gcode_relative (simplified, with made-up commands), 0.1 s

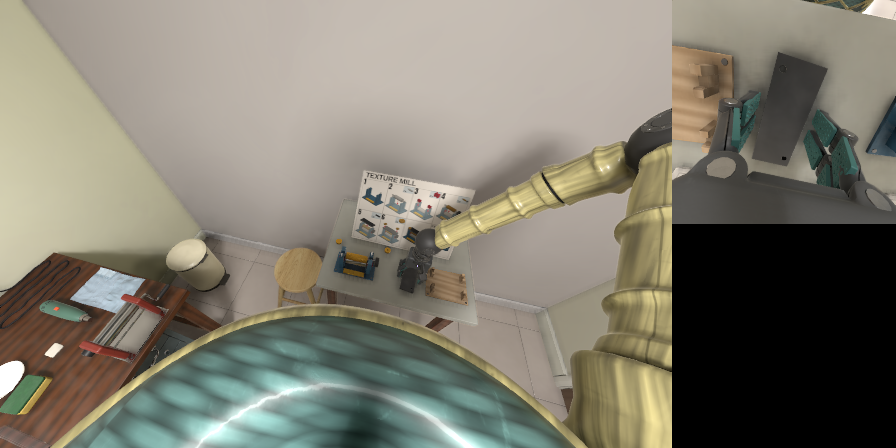R 586 -178 31, 0 0 -100, 15 99 0, 69. Camera 124 17 863, 60 15 -78, 24 -97 0

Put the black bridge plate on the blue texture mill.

G91 G1 X0.2 Y-0.3 Z-0.7
